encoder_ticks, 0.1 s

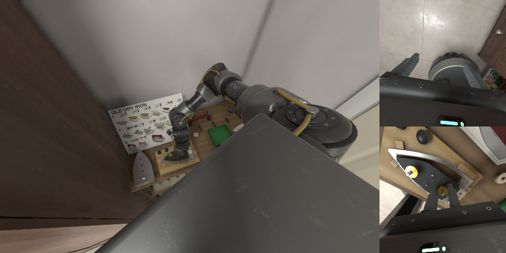R joints 70 31 -119 102 -54 -25 -50, 397 -233 861, 0 0 -100, 47 -88 0, 24. L joints 0 4 129 38 3 -41 118, -57 451 570, 0 0 -100, 93 -36 0, 110. Torso joints 923. Base. Head -40 55. Camera 106 -46 1609, 44 -37 -82, -64 -77 0
2842,2398,692,3211,1437,1764,1479,24,2046,2090,3513,2477,2079,1584,3392,110,923,0,0,2048,1593,2673

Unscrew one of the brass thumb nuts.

2871,2383,636,3216,1477,1777,1131,18,2046,2090,3513,2477,2078,1584,3392,110,924,0,0,2048,1593,2673
